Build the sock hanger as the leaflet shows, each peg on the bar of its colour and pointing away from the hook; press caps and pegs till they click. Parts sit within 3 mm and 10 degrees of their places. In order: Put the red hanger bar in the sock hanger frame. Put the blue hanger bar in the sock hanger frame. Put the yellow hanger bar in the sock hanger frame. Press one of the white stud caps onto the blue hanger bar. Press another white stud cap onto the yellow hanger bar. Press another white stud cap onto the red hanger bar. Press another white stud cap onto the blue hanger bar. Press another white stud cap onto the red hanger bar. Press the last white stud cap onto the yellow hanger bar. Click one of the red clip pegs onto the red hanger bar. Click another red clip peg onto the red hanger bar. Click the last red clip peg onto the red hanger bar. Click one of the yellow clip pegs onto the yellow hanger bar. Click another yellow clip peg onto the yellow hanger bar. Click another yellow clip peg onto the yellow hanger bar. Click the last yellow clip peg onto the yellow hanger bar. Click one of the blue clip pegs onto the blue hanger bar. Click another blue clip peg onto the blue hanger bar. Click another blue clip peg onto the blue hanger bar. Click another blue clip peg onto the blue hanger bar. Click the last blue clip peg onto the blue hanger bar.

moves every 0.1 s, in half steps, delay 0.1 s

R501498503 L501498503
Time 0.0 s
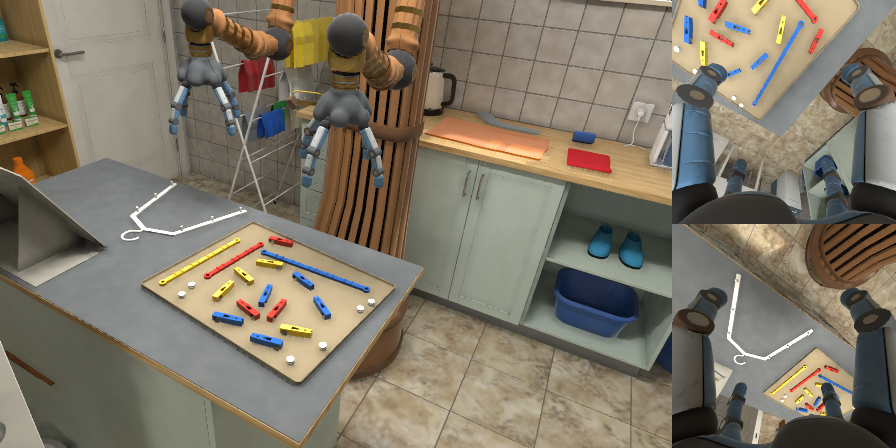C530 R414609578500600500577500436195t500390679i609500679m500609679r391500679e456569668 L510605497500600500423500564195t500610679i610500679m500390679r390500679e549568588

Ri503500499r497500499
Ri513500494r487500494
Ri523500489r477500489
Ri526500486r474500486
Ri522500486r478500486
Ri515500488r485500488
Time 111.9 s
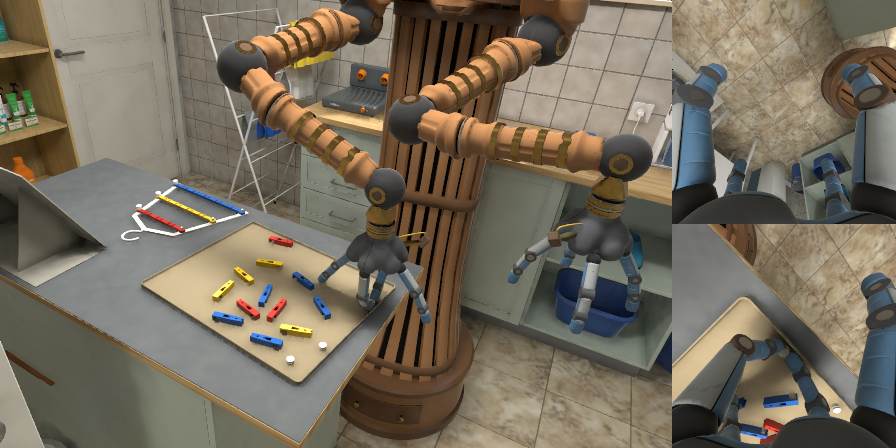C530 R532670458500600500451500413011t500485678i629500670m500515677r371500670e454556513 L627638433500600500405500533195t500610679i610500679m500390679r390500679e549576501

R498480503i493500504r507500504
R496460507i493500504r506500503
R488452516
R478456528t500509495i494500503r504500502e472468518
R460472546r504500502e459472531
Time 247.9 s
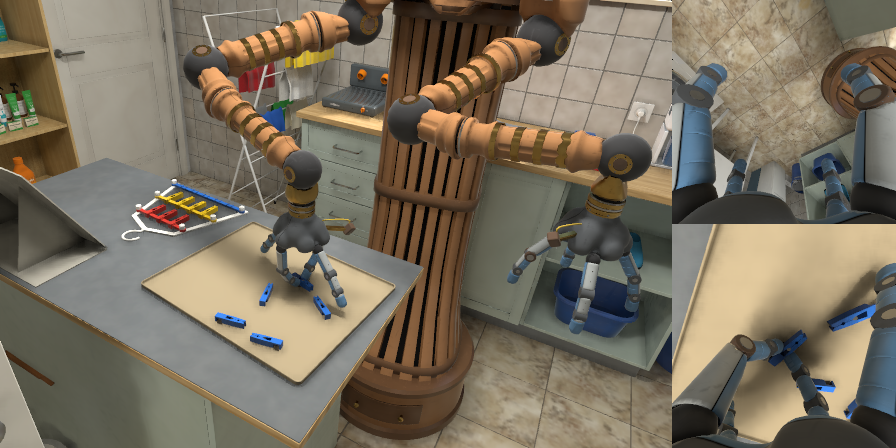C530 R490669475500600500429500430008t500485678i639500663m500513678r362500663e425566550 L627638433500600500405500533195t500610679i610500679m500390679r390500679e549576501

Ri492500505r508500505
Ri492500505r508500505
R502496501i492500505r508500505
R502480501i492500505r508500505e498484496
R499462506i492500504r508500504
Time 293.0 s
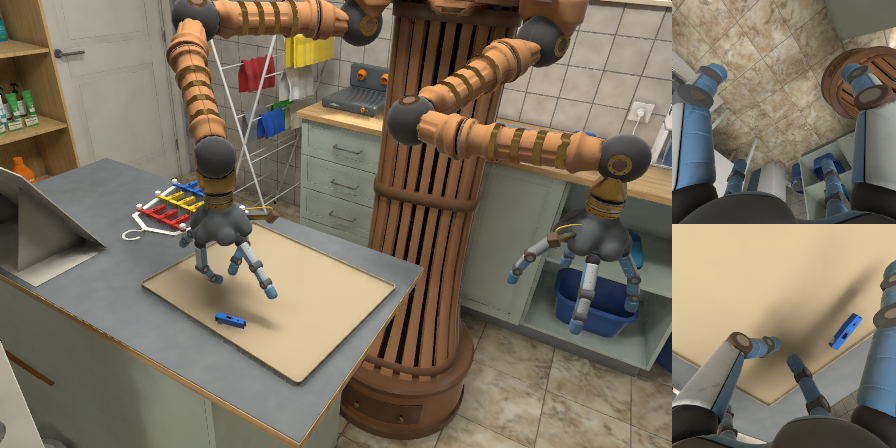C530 R448660460501600501443501418020t500480679i646500657m500520678r354500658e423539548 L627638433500600500405500533195t500610679i610500679m500390679r390500679e549576501

R522498419496468502500
R517498442498478503500
R510498461499486502500
R507502481497492501500
R504506493
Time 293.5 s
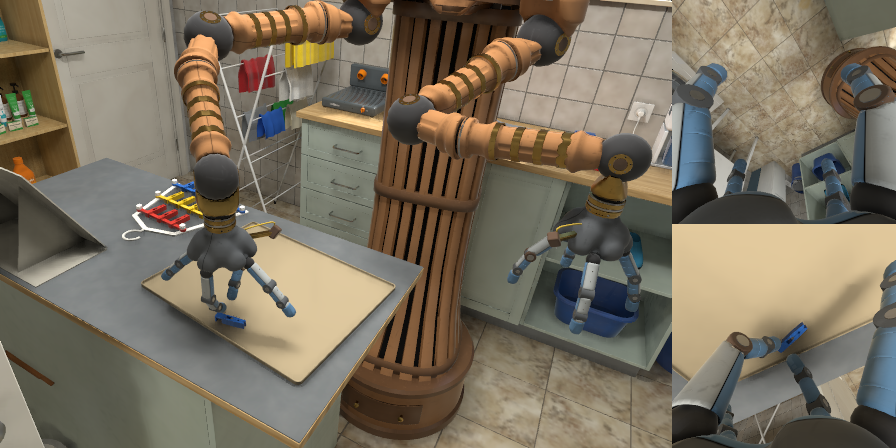C530 R453660440500600501467501406020t500480679i646500657m500520679r354500658e433545532 L627638433500600500405500533195t500610679i610500679m500390679r390500679e549576501

R502506501
R502504501500500500500
hold
hold
hold
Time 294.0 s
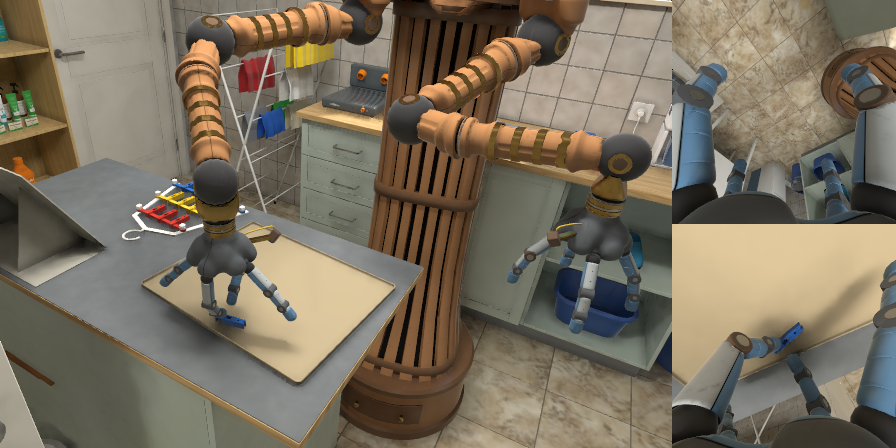C530 R453661438500600500468501405020t500480679i646500657m500520679r354500658e434546532 L627638433500600500405500533195t500610679i610500679m500390679r390500679e549576501

hold
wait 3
R503514502
R502528501e513522487
R502532501
R502524501
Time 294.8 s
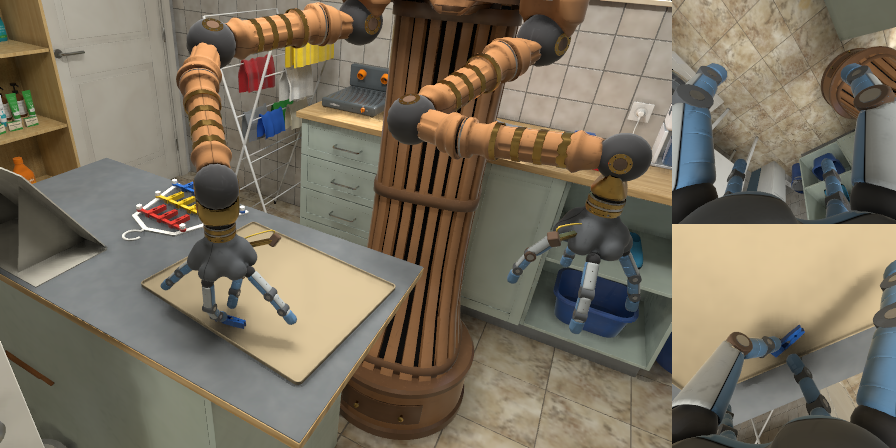C530 R453665439500600500468501405020t500480679i646500657m500520679r354500658e435548531 L627638433500600500405500533195t500610679i610500679m500390679r390500679e549576501

R505516503
R503508502
hold
hold
Rt500503500m500498500
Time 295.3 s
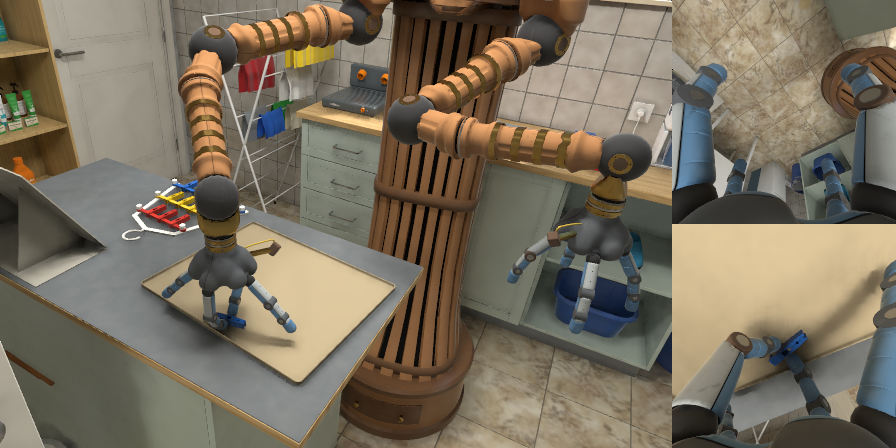C530 R453669438500600500468500405020t500480679i646500657m500520679r354500658e435551530 L627638433500600500405500533195t500610679i610500679m500390679r390500679e549576501

Rt500505500m500496500
Rt500505500
Rt500505500m500495500
Rt500505500m500495500
Rt500504498i499500501m500495497r501500501
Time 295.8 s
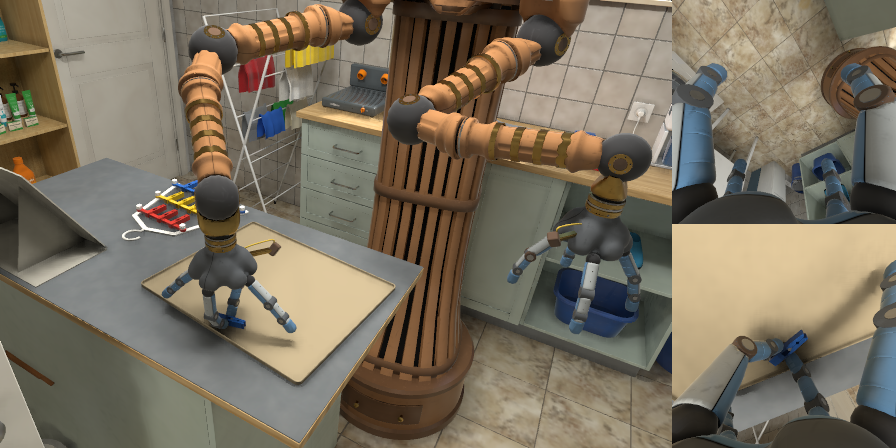C530 R453669438500600500468500405011t500485680i646500657m500516679r354500658e435551530 L627638433500600500405500533195t500610679i610500679m500390679r390500679e549576501

Rt500509493i494500505m500486491r506500505
Rt500515490i492500506m500478485r507500506
Rt500515490i492500506m500478485r508500506
Rt500515491i492500506m500478486r508500506
Ri492500506r508500506
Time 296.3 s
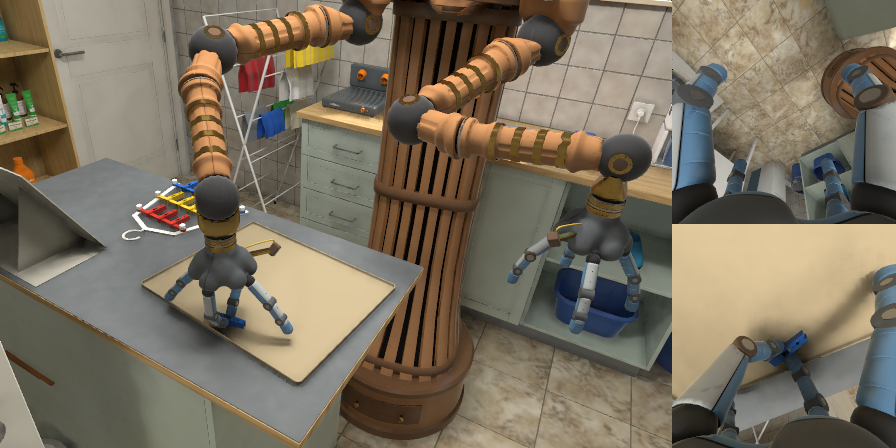C530 R453669438500600500468500405008t500487678i638500664m500514678r362500664e435551530 L627638433500600500405500533195t500610679i610500679m500390679r390500679e549576501

Ri492500505m501479487r508500505
Ri492500505r508500505
R502494501i492500505r508500505
R502480504i492500505m500479487r508500505
R502462508i491500505r509500505
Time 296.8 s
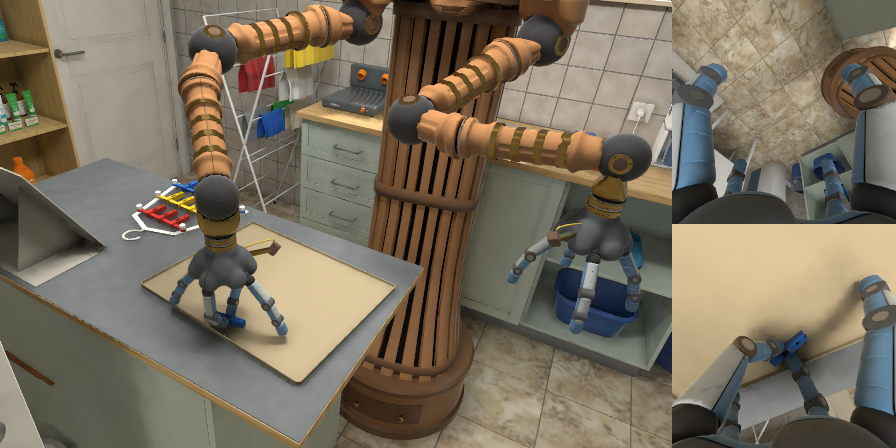C530 R453669438500600500468500405008t500487678i626500672m500514678r374500672e435551530 L627638433500600500405500533195t500610679i610500679m500390679r390500679e549576501

R499452521500494500500i491500504e487468513
R497454536500490500500
R493472560500484500500r503500501
R490490581500476500500
R483498603500470500500r503500501e456480567
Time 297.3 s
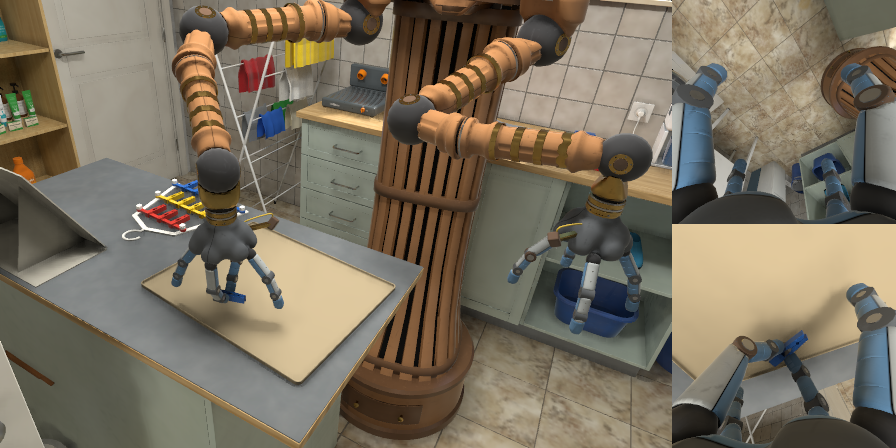C530 R452660449500600500478500402008t500487678i616500676m500514678r383500676e429542538 L627638433500600500405500533195t500610679i610500679m500390679r390500679e549576501

R482498619501466498500e456476578
R483498629501464498500e457474588
R480498634502462501500
R479498635503462499500
R482498635503462499500e471476600
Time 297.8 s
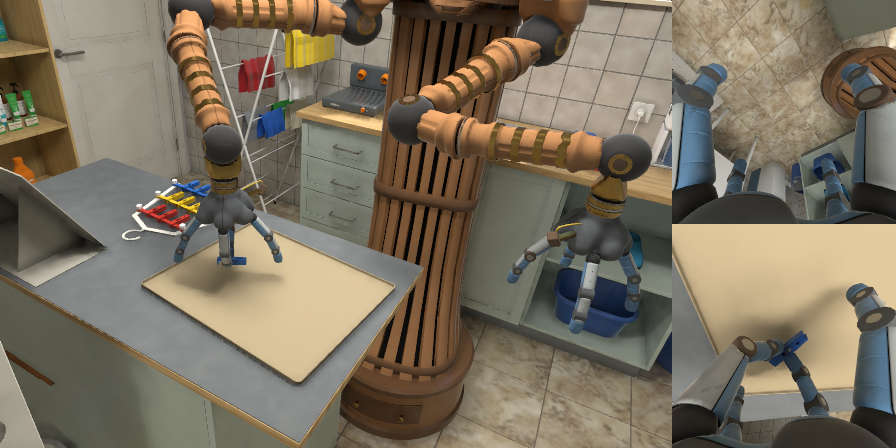C530 R446659482499600499512499401008t500487678i616500676m500514678r384500677e416534563 L627638433500600500405500533195t500610679i610500679m500390679r390500679e549576501

R482498635503462499500e478470599
R480498634503462499500e485470596
R480498634503462499500e490466600
R480498634501460498500e497464599
R481500637503460499500e502464603
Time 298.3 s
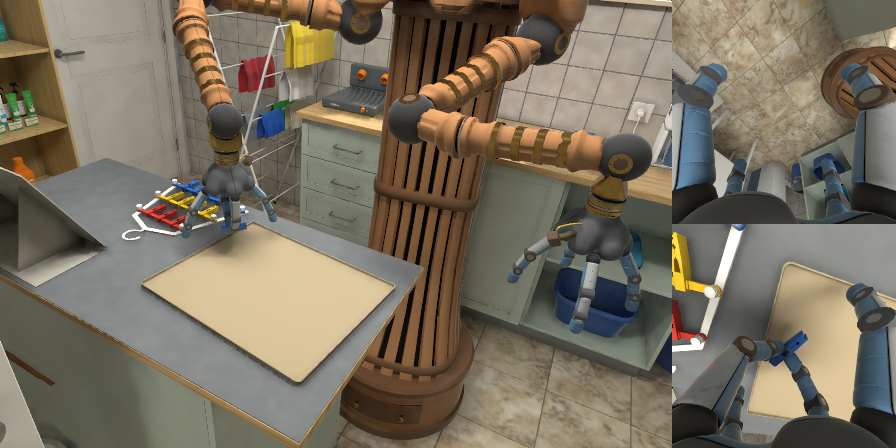C530 R441659519500600500548500412008t500487678i616500676m500514678r384500677e411525593 L627638433500600500405500533195t500610679i610500679m500390679r390500679e549576501

R480498634502462501500e508464600
R482498630502464501500e514462594
R482498623503466499500e518464592
R484498608501470498500e522492601
R489500590500474500500e521498586
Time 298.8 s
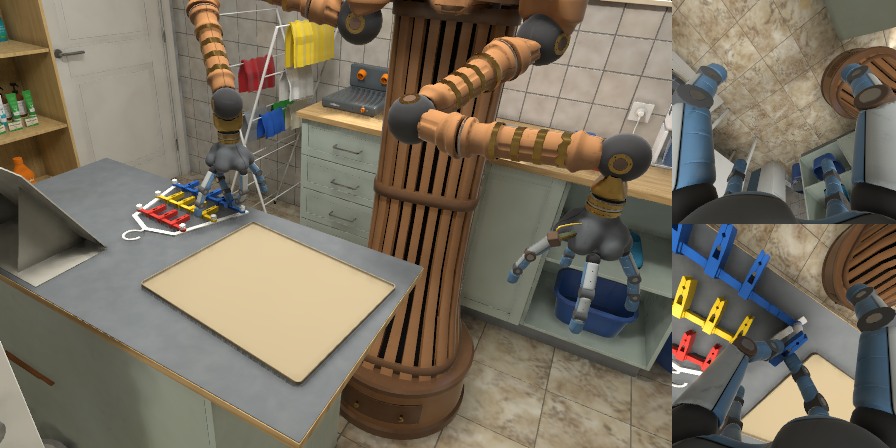C530 R435659555500600500576500435008t500487678i616500676m500514678r384500677e414514622 L627638433500600500405500533195t500610679i610500679m500390679r390500679e549576500

R492506566502482501500e514498549
R496514545502488501500e506502520
R498520522e499512506
R501520510502498501500e494518501
R502516504
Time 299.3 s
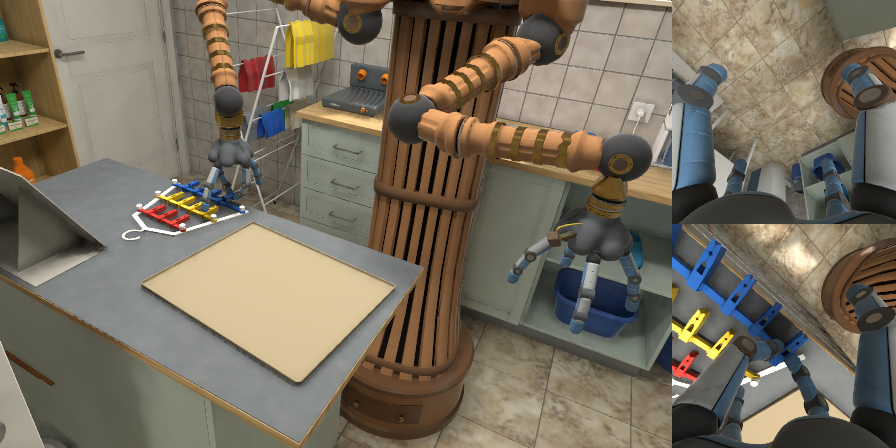C530 R433663568500600500584500445008t500487678i616500676m500514678r384500677e418515636 L627638433500600500405500533195t500610679i610500679m500390679r390500679e549576500

R503510502
R503504502
hold
R502498501
hold
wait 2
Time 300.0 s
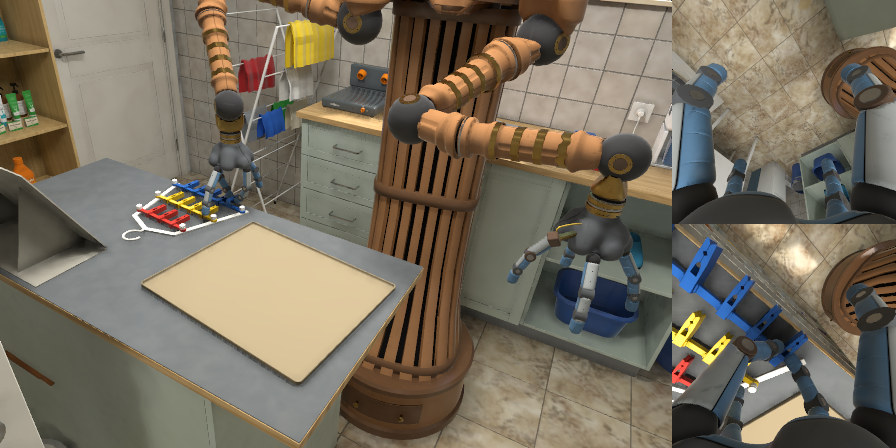C530 R433665568500600500584500445008t500487678i616500676m500514678r384500677e417518636 L627638433500600500405500533195t500610679i610500679m500390679r390500679e549576500

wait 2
R502502501500498500500
R501508503
R502512504
R503512502
R503510502
